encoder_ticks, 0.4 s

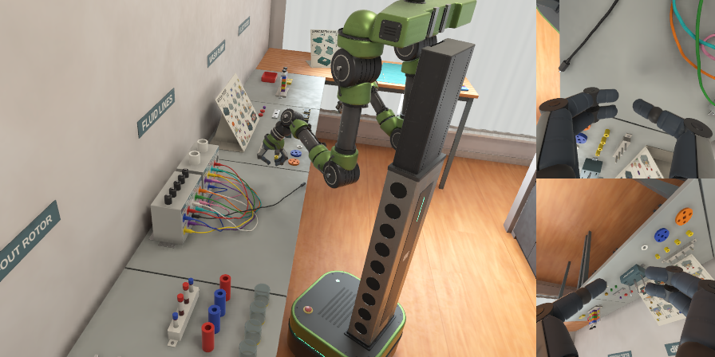R joints 16 -16 141 -30 -97 -95, 398 -339 1087, 47 6 -88, 17 97 16, 47, tips 0 -33 130, 12 32 131, -12 31 130. L joints -20 -9 115 -32 -85 -115, 440 140 960, 5 -10 -99, 69 72 -4, 17, tips 0 17 130, 12 -17 131, -12 -17 130. Torso joints 758. Base. Camera -547 1418 1895, 52 -67 -53, -76 -65 7
2225,1862,3657,1711,947,965,47,0,-33,130,12,32,131,-12,31,130,1818,1947,3361,1682,1079,743,17,0,17,130,12,-17,131,-12,-17,130,758,0,0,2048

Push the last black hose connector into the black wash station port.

2225,1862,3656,1711,946,965,47,0,-33,129,12,32,131,-12,32,130,1644,1829,3374,1735,1290,627,17,0,17,130,12,-17,130,-12,-18,131,758,0,0,2048
